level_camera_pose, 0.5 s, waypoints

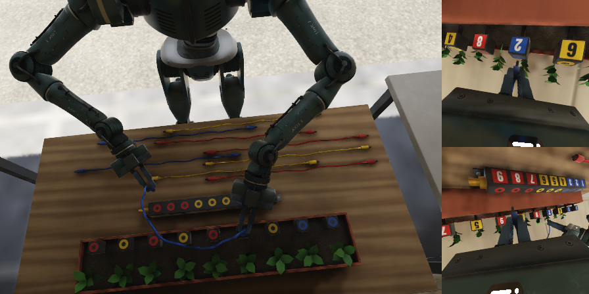R -251 775 208, 51 50 -70, 80 1 60, 11. L 34 735 80, -23 51 -83, 96 0 -27, 11. Base. Camera 1729, -4 92 40, 100 4 0
R437694302551550430580501560011 L508684270477551417596500473011 B500500500

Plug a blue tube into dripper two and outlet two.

R437694302551550430580501560000 L508687270477552417597501474000
